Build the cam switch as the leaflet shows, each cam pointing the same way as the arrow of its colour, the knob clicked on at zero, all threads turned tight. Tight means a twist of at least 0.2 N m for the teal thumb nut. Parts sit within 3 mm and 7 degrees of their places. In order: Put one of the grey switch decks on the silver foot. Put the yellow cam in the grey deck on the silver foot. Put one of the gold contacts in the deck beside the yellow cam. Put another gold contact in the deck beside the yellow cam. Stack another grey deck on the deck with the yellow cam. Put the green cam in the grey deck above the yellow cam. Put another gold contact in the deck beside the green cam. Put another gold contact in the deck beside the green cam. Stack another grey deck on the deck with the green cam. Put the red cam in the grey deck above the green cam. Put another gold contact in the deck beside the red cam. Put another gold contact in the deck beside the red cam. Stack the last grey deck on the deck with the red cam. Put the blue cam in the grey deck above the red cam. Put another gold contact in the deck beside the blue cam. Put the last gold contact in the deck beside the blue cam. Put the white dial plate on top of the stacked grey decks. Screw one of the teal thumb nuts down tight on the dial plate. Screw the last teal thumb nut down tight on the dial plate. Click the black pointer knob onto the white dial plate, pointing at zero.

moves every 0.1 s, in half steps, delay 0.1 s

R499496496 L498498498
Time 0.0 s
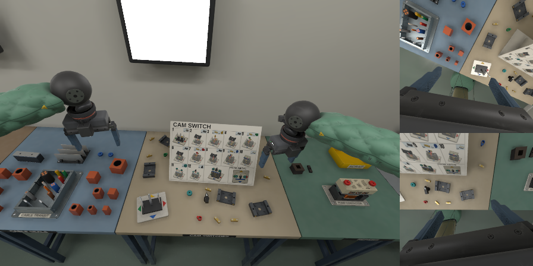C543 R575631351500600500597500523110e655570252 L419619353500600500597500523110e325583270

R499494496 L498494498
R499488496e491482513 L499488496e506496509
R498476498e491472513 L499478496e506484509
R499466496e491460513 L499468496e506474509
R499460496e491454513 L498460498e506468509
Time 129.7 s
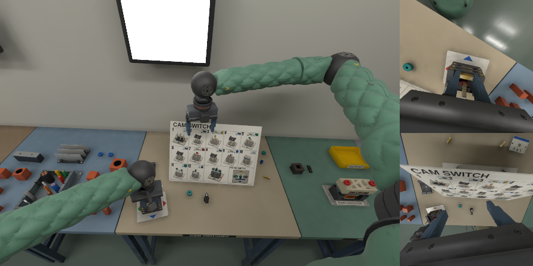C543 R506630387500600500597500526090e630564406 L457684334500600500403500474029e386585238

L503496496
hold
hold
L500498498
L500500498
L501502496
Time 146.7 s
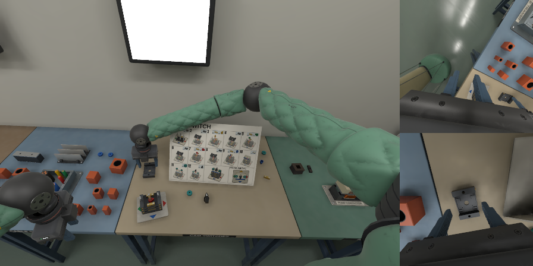C543 R444690386500600500599499513069e563593402 L413648296500600500475500597033e376557180

R504518501
R504534501
R502542500
R502536498
R502522500
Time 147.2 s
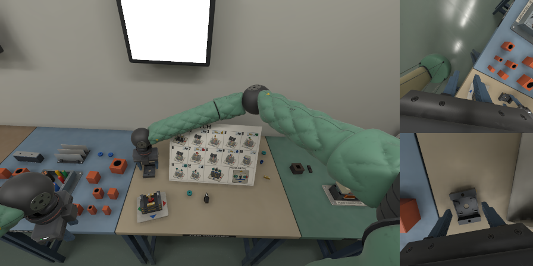C543 R444697386501600500599499513069e562598401 L413648296500600500475500597033e376557180

R504508501500500502500
hold
hold
R502496498500500500482
hold
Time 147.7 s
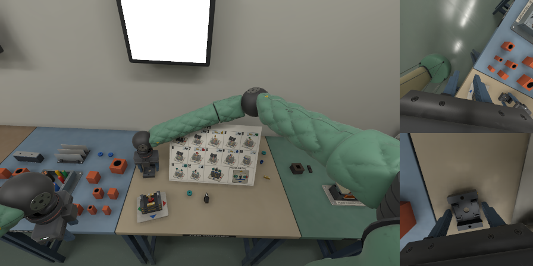C543 R444699386500600500599500513069e562599400 L413648296500600500475500597033e376556180

hold
hold
R504498501
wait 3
R502486498
R503472496500502500500
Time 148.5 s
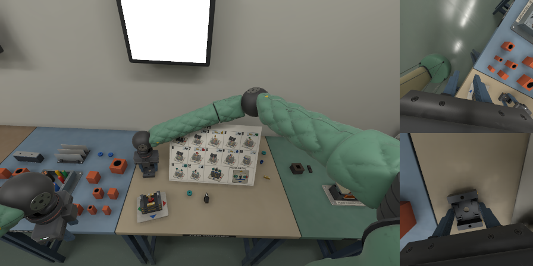C543 R444699386500600500599500513058e562598401 L413648296500600500475500597033e376557180

R505456487500512500500
R509448473500524500500
R515438454500540500500
R521432437500554500500
R524424421500568500500
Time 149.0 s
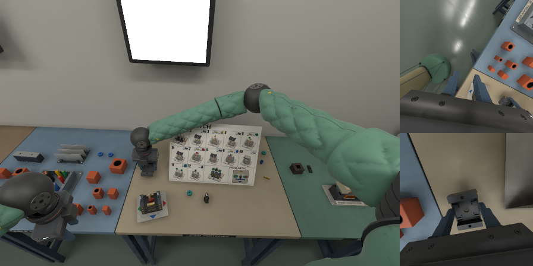C543 R446687379500600500600500491058e566593403 L413648296500600500475500597033e376556180

R526418409500578500500
R527418403498582500500e494486501
R527426403498584500500
R527444403498584500500
R527468405500580500500
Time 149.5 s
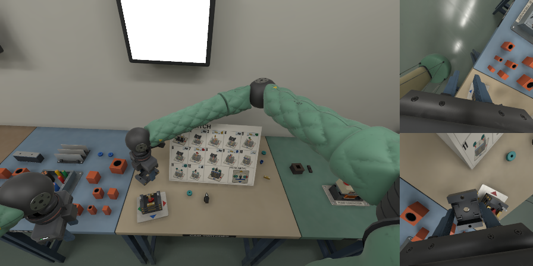C543 R452668355500600500570500428058e567590403 L413648296500600500475500597033e376556180

R523486423500568500500
R518496438500556500500
R514508460498536500500
R509514475498520500500
R505512493500508500500
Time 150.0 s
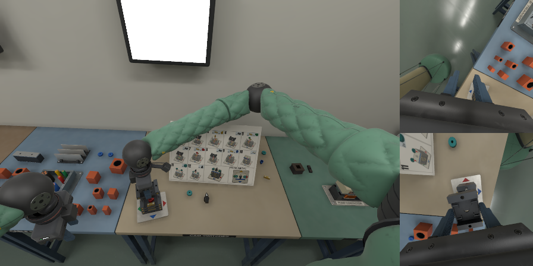C543 R456667339500600500528500404058e564596402 L413648296500600500475500597033e376556181

R504508499
R502504500
R502502500
hold
hold
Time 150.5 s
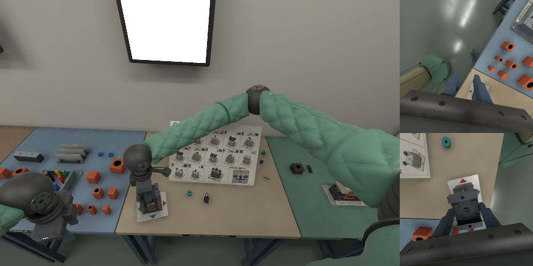C543 R456669338500600500526500403058e564597401 L413648296500600500475500597033e376556180

hold
R504504499
R504510499
R504512499
R504512501
R502518498
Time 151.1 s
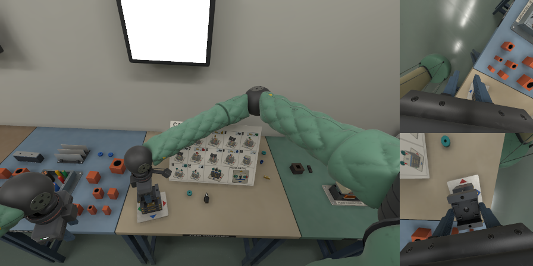C543 R456671338500600500526500404058e564598401 L413648296500600500475500597033e376556180

R502524498e491512494
R502532498e491514494
R502538498
R504530499
R504516499
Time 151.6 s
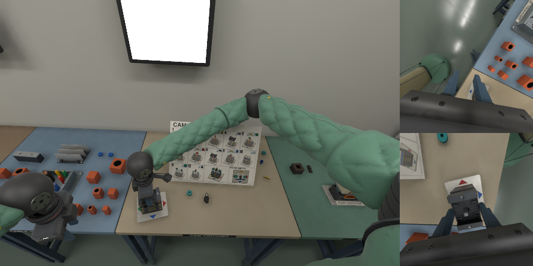C543 R456680338500600500526500403058e564601400 L413648296500600500475500597033e376556180

hold
R502500498
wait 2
R502498498500500502510
R502498498500500502506
hold
